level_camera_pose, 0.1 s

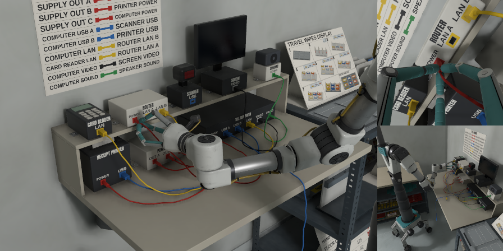R -147 583 1261, -66 7 75, 5 100 -5, 3, tips 0 -8 199, 6 4 200, -7 4 200. Base. Camera 1621, 0 42 91, 100 1 0
R463646565434507575505600495003t500500500i500500500m500500500 B500500500

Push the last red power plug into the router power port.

R463646566434507575505600495000t500503499i491496496m508497497
